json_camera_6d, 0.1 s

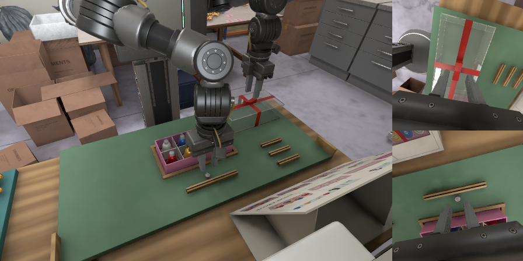R 33 92 603, 0 75 66, -91 27 -30, 26. L 198 -138 777, 0 75 66, 42 60 -68, 36. Base. Camera 540, 0 -75 -66
{"right": {"position": [0.033, 0.092, 0.603], "rotation": [0.405, 0.604, -0.686, -0.914, 0.268, -0.304], "gripper": 0.026}, "left": {"position": [0.198, -0.138, 0.777], "rotation": [0.908, -0.275, 0.317, 0.419, 0.596, -0.685], "gripper": 0.036}, "base": [0.000, 0.000, 0.000]}

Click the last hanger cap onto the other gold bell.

{"right": {"position": [0.034, 0.094, 0.603], "rotation": [0.405, 0.600, -0.690, -0.914, 0.268, -0.304], "gripper": 0.026}, "left": {"position": [0.198, -0.137, 0.777], "rotation": [0.908, -0.274, 0.317, 0.420, 0.596, -0.685], "gripper": 0.036}, "base": [0.000, 0.000, 0.000]}
